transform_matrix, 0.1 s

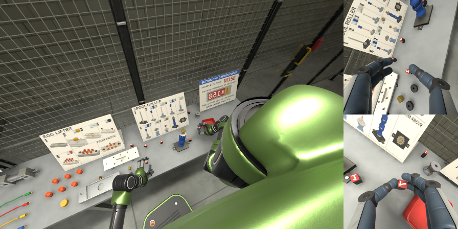R 435 -540 81, 74 7 -67, 41 -84 36, 11, tips 0 -14 145, 12 10 145, -12 17 147. L 391 -63 151, 60 -55 -58, -73 -8 -68, 34, tips 0 26 145, 12 -25 146, -12 -25 146. Base. Head -34 52. Camera 95 -44 965, 51 -34 -79, -56 -83 0
right matrix: 0.539 0.409 0.736 0.435 0.544 -0.837 0.067 -0.540 0.643 0.364 -0.673 0.081; gripper: 0.011; thumb: 0.000 -0.014 0.145; index: 0.012 0.010 0.145; middle: -0.012 0.017 0.147
left matrix: -0.328 -0.728 0.602 0.391 -0.829 -0.084 -0.552 -0.063 0.453 -0.680 -0.576 0.151; gripper: 0.034; thumb: 0.000 0.026 0.145; index: 0.012 -0.025 0.146; middle: -0.012 -0.025 0.146
base: 0.000 0.000 0.000
head: -0.592 0.903

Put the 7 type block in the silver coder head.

right matrix: 0.699 0.065 0.712 0.411 0.307 -0.927 -0.217 -0.593 0.646 0.370 -0.668 0.099; gripper: 0.000; thumb: 0.000 -0.010 0.144; middle: -0.012 0.010 0.145
left matrix: -0.328 -0.727 0.603 0.391 -0.829 -0.084 -0.553 -0.063 0.453 -0.681 -0.575 0.151; index: 0.012 -0.025 0.147; middle: -0.012 -0.025 0.147
